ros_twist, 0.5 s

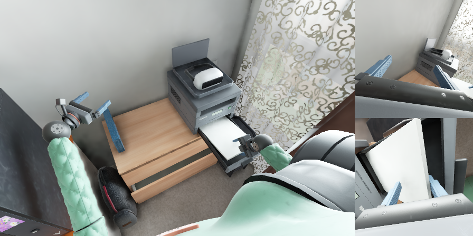R 422 -584 68, 48 0 -88, -88 1 -48, 68. L 788 11 404, 61 -79 -7, -79 -61 -2, 110. Camera 124 -41 961, 56 -29 -77, -46 -89 0

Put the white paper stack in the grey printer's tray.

right_twist: {linear: {x: -0.020, y: 0.000, z: -0.023}, angular: {x: 0.00, y: 0.29, z: 0.00}}
right_gripper: {position: 0.068}
left_twist: {linear: {x: 0.000, y: -0.001, z: 0.000}, angular: {x: 0.00, y: 0.00, z: 0.00}}
left_gripper: {position: 0.110}
